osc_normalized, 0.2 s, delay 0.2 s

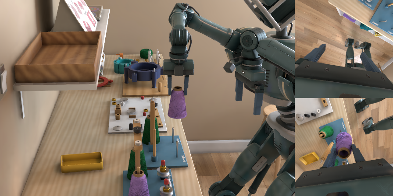R 426 -30 240, 0 -1 -100, -96 29 0, 47. L 307 286 301, 0 0 -100, 0 -100 0, 110. Base. Camera 962 1451 830, -25 -90 -36, -96 27 0

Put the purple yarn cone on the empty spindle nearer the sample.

[0.245, 0.138, 0.055, 0.012, -0.003, 0.060, 0.25, 0.000, 0.000, 0.000, 0.000, 0.000, 0.000, -1.00, 0.000, 0.000, 0.000]
